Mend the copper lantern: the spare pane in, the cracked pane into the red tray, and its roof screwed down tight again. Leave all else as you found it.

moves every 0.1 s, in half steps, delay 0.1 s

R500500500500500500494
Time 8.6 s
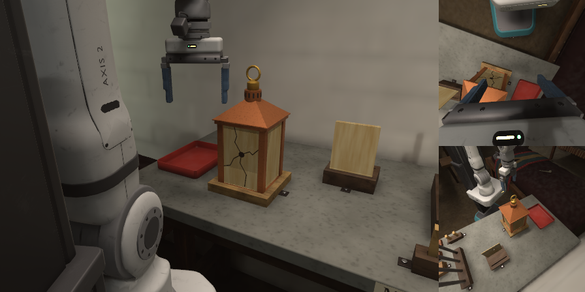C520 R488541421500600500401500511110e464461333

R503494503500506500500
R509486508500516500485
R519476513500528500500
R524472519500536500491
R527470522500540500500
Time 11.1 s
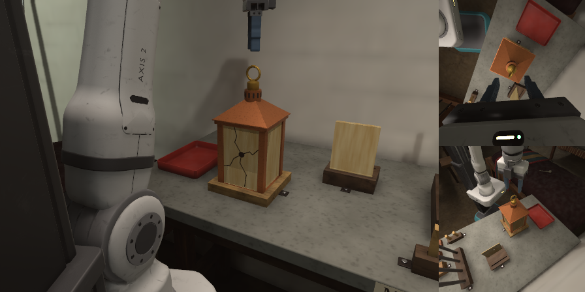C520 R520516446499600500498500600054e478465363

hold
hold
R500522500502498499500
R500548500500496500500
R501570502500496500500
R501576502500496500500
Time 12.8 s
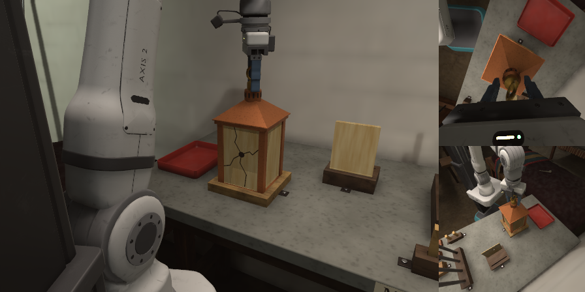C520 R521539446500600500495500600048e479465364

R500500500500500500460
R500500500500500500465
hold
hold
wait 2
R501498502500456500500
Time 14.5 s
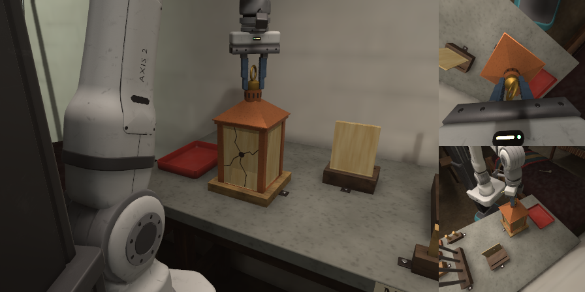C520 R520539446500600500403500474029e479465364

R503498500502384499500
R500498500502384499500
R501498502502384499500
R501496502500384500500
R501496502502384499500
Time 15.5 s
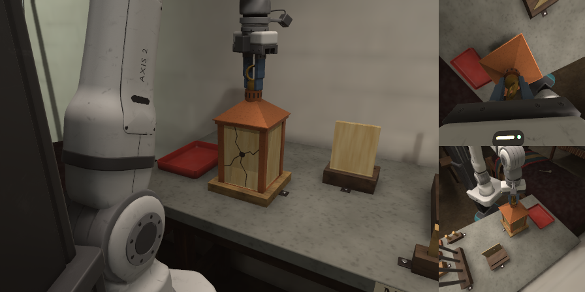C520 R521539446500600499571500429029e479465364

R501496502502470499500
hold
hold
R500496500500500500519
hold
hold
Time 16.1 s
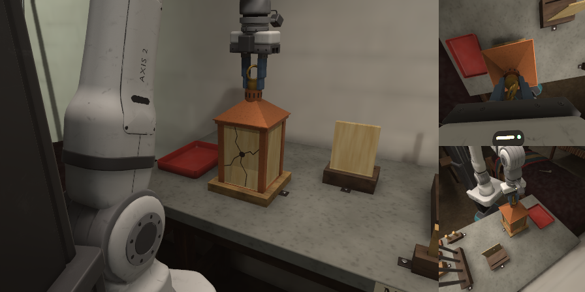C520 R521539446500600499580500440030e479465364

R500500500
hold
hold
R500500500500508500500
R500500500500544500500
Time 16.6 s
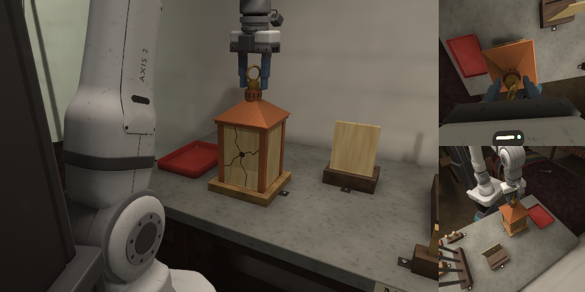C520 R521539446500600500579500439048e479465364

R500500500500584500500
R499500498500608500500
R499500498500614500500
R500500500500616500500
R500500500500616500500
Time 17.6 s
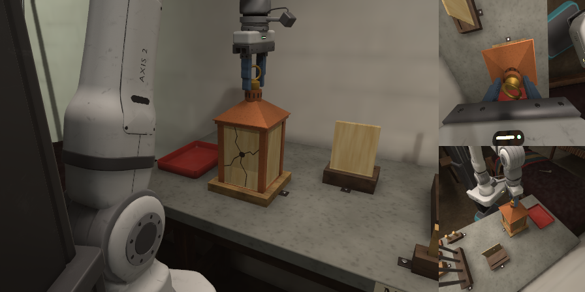C520 R521539446500600500425500434048e479465364

R500500500500616500500
R500500500500616500500
R500500500500614500500
R500500500500614500500
R500500500500614500500
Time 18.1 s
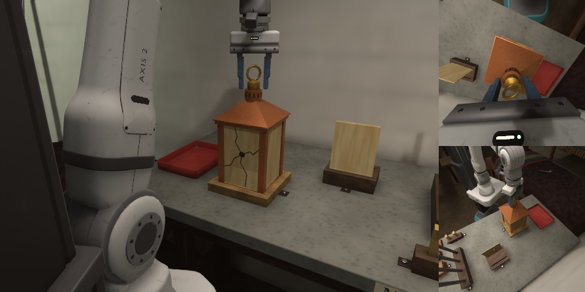C520 R521539446500600500401500517048e478465364

R500500500500614500500
R500500500500614500500
R500500500501616502500
R500500500501616502500
R500500500500614500500
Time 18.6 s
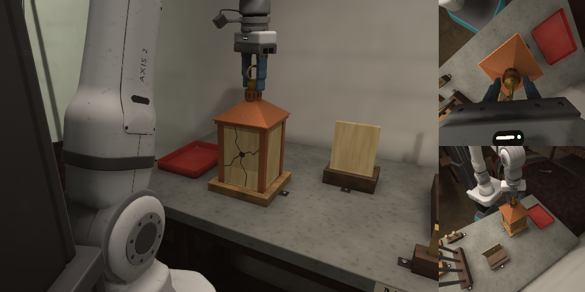C520 R521539446500600500470500595048e479465364

R500500500500606500500
R500500500500570500500
R500498497500530500500
hold
R500500500500500500460
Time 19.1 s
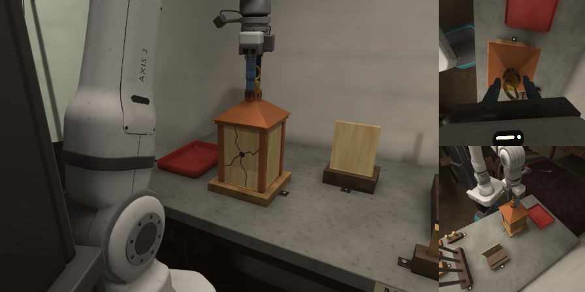C520 R521539446500600500530500595048e478465364

R500500500500500500460
R500500500500500500460
R500500500500500500460
R500500500500500500464
hold
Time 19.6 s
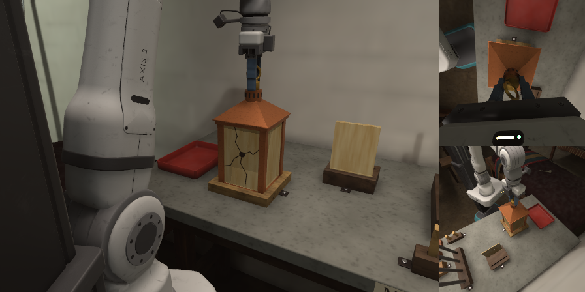C520 R521539446500600500530500595029e479465364

R500500500500492500500
R500500500500456500500
R500500500500414500500
R500500500500390500500
R500500500500386500500
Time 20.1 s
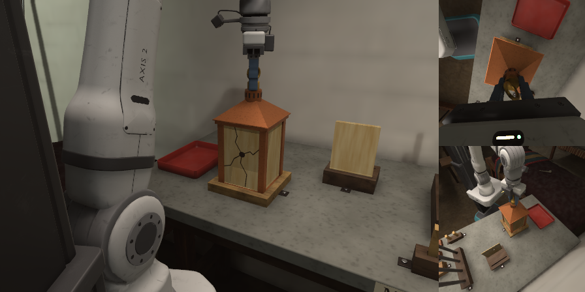C520 R521539446500600500502500600029e478465364

R500500500500386500500
R500498500500386500500
R500498500500386500500
R500498500500384500500
R500498500500384500500
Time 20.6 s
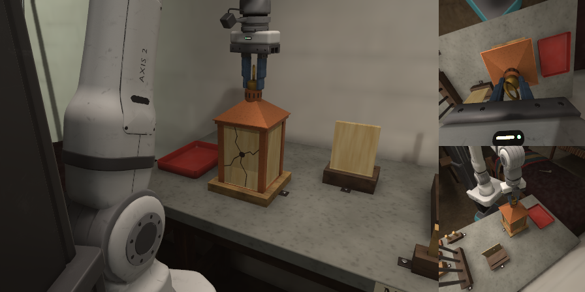C520 R521539446500600500413500548029e478465364

R500498500500386500500
R500498500500386500500
R500498500500386500500
R500498500500384500500
R500498500500384500500
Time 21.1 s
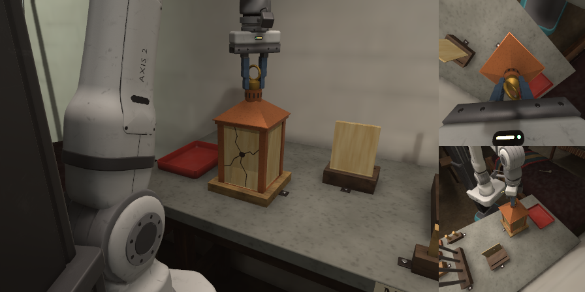C520 R521539446500600500407500462029e478465364

R500498500500386500500
R500498500500386500500
R500498500500386500500
R500498500500384500500
R500498500500384500500
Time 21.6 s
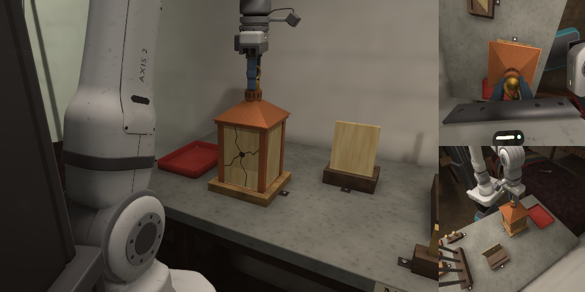C520 R521539446500600500491500400029e479465364

R500498500500384500500
R500498500500386500500
R500496500500394500500
R500498500500430500500
R500498500500470500500
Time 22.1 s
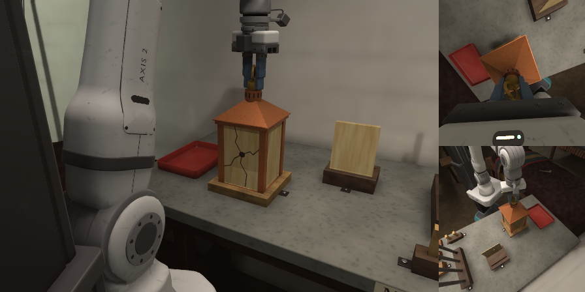C520 R521539446500600500571500429029e479465364

hold
hold
R500498500500500500519
hold
hold
R500498500
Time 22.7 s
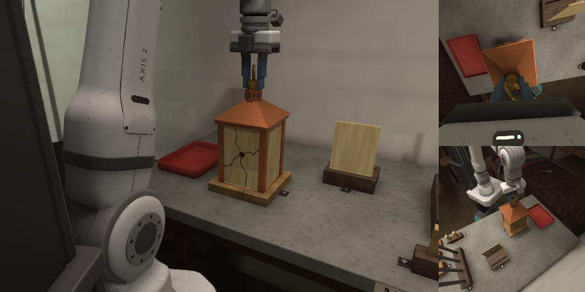C520 R521539446500600500580500439032e479465364

hold
hold
R500500500500508500500
R500500500500546500500
R500500500500588500500
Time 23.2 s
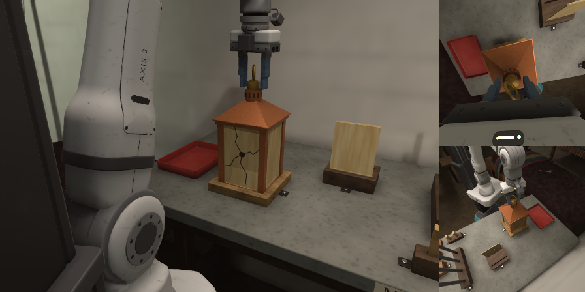C520 R521538446500600500572500431048e479465364

R500500500500614500500
R500500500500620500500
R500500500500622500500
R500500500500622500500
R500500500500620500500
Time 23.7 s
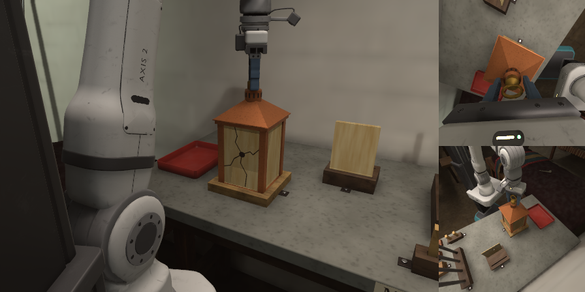C520 R521538446500600500489500401048e479465364

R500500500500620500500
R500500500500620500500
R500500500500622500500
R499500498500622500500
R499500498500620500500
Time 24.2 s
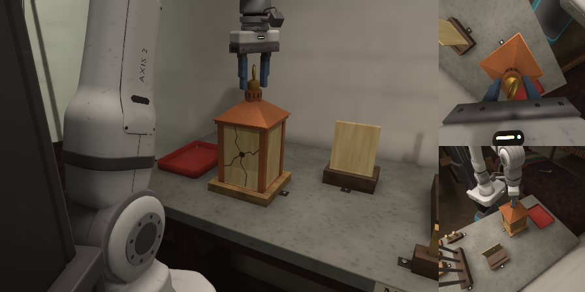C520 R521539446500600500409500459048e479465364

R500498500500620500500
R500500500500620500500
R500500500500620500500
R500500500501620502500
R500498500501622502500
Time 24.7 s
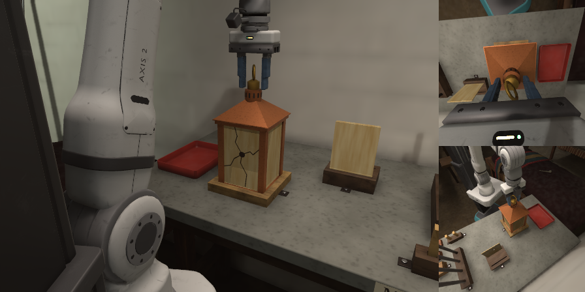C520 R521539446500600500419500558048e478465364

R500500500500622500500
R500500500500620500500
R500500500500620500500
R500500500500620500500
R500500500500622500500
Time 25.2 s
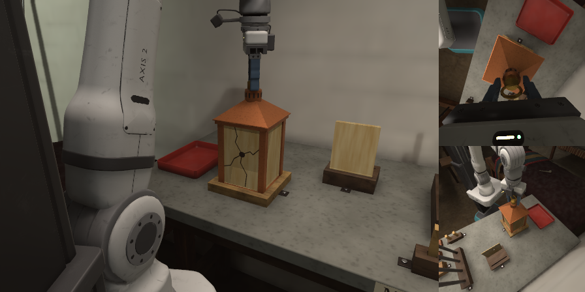C520 R521539446500600500520500598048e478465364

R500500500500622500500
R500500500501620502500
R500500500501620502500
R500500500500620500500
R500500500500622500500
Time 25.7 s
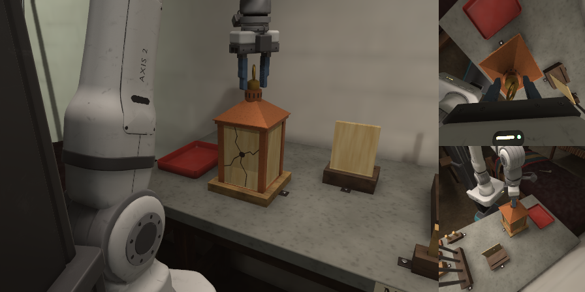C520 R521539446500600500595500532048e479465364

R500500500500614500500
R500500500500574500500
R500498500500530500500
R500500500
R502500499500500500460
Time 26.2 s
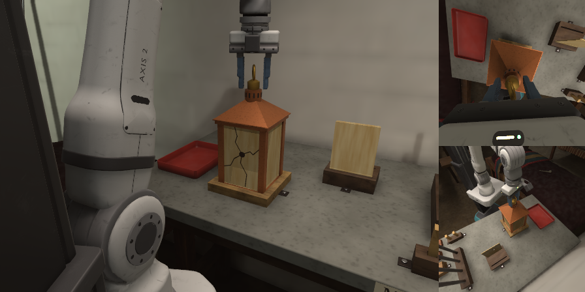C520 R521539446500600500598500479048e479465364

R499500498500500500460
R500498500500500500460
R500500500500500500460
hold
R500500500
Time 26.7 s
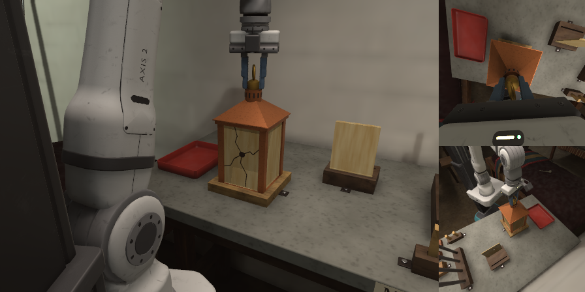C520 R521539446500600500598500478029e479465364

R500500500500492500500
R500500500500454500500
R500500500500410500500
R500500500500384500500
R500500500500380500500
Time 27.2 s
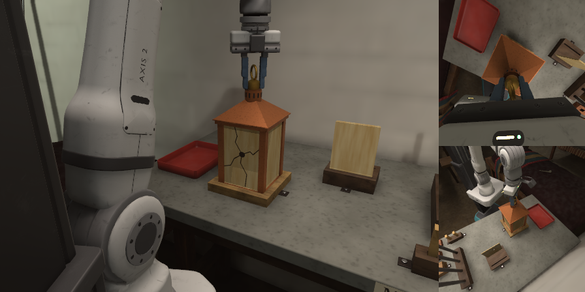C520 R521539446500600500596500529029e479465364

R500500500500380500500
R500500500500380500500
R500500500502378499500
R500500500502378499500
R501500502502378499500
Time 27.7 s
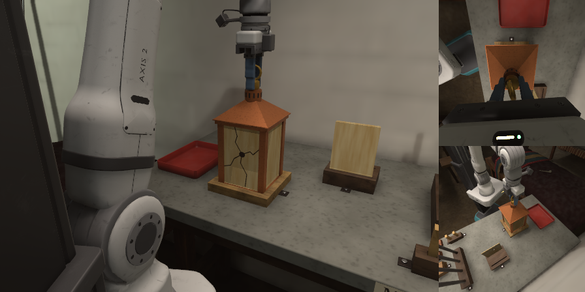C520 R521539446500600500534500594029e479465364

R501498502500380500500
R501498502500380500500
R501498502502380499500
R500498500502378499500
R501498502502378499500
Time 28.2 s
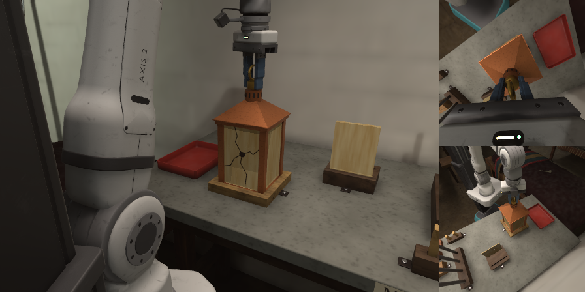C520 R521538446500600500436500577029e479465364

R501498502500378500500
R501498502500380500500
R500498503500380500500
R498498501500380500500
R498498501500378500500
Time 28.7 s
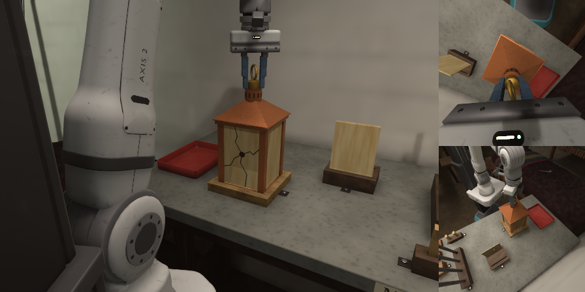C520 R521538446500600500401500483029e479465364

R498498501500378500500
R500498503500380500500
R498498501500380500500
R498498501500378500500
R498498501500378500500
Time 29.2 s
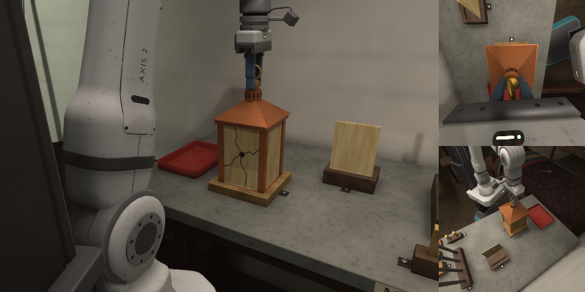C520 R521538446500600500465500406029e478465364

R498498501500380500500
R500498500500380500500
R500498500500378500500
R500496500500386500500
R500496500500426500500
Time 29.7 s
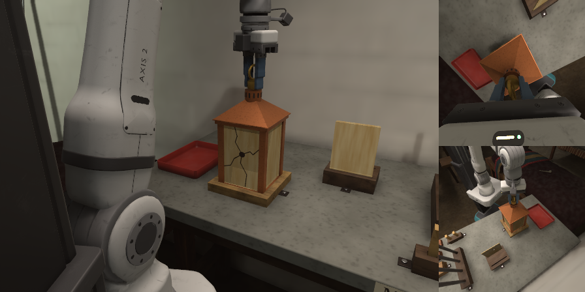C520 R521538446500600500564500423029e478465364

R500496500500468500500
hold
hold
R500498500500502500519
hold
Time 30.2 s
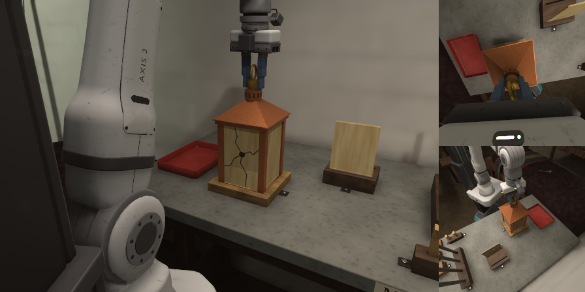C520 R521538446500600500580500440029e479465364

hold
hold
hold
hold
R499500498500506500500
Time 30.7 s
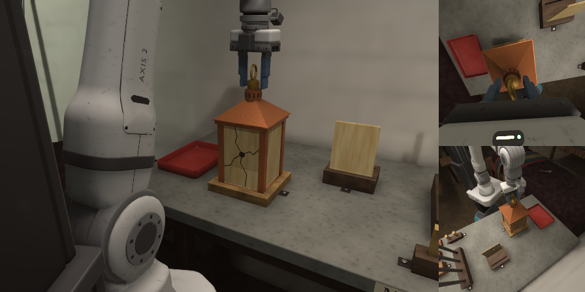C520 R521538446500600500579500439048e479465364

R499500498500546500500
R500500500500590500500
R500500500500614500500
R500500500500620500500
R500498500500620500500
